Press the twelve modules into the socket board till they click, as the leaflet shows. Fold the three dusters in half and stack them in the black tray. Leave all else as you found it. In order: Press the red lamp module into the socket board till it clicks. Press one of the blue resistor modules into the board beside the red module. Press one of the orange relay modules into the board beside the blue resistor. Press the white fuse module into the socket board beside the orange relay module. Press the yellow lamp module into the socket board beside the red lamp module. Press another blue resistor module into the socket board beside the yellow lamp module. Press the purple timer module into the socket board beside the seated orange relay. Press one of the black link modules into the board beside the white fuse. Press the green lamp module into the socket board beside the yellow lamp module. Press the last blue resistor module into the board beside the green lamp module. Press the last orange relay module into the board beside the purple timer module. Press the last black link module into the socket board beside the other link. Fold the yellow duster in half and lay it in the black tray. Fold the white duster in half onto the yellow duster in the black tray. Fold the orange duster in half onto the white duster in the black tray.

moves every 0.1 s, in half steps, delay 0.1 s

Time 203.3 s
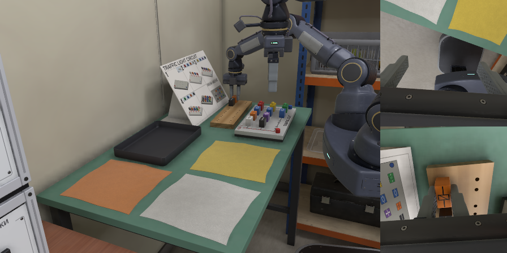C521 R556627668500600500592500461021e608535620 L557558474500600500520500598110e624494434

R502478498
R500468498
R500460498
R502448498
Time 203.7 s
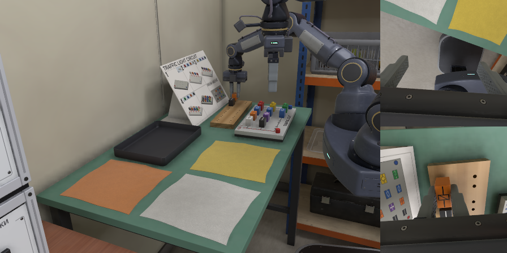C521 R555621668500600500592500461021e609532619 L557558474500600500520500598110e624494434

R502440496
R507436489
R512434477
R521452456
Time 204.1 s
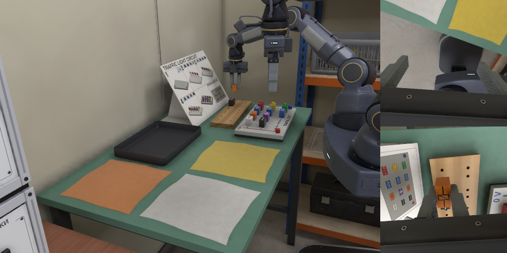C521 R556611667500600500592500461021e611528617 L557558474500600500520500598110e624494434

R531474437
R536492427
R536496423
R534498423
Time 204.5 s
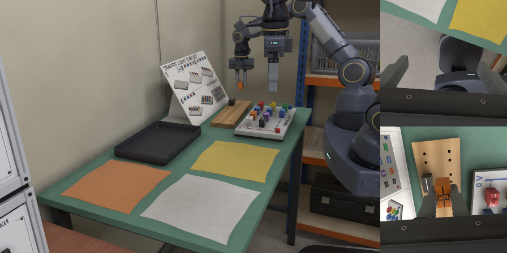C521 R562606654500600501592501461021e618516610 L557558474500600500520500598110e624494435

R536498425
R536498425
R536498423
R536498423
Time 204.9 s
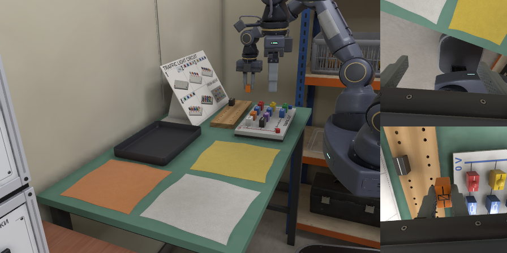C521 R569606638500600501592501461021e625507604 L557558474500600500520500598110e624494435

R536498425498502500500
R536498425
R536498425
R536498425
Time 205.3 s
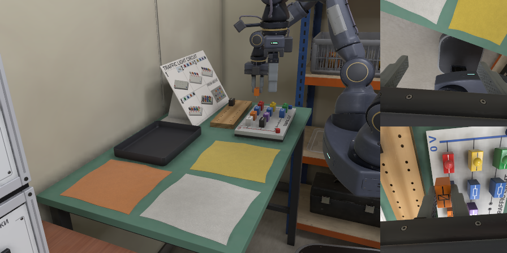C521 R576606622500600500592500460021e633501598 L557558474500600500520500598110e624494435

R536498425500502500500
R536498423
R534498427
R536498427
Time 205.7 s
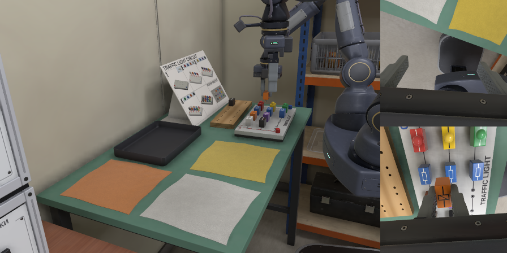C521 R584606605500600500591501459021e643496592 L557558474500600500520500598110e624494435

R536500427
R536506427
R531516435
R521534456
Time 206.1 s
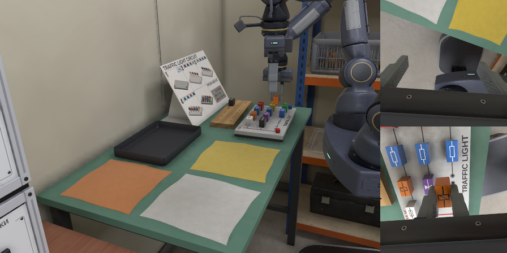C521 R591607590500600500591501459021e648495590 L557558474500600500520500598110e624494435

R513548475
R507548491
R502540498500500500500
R502532500e469512511
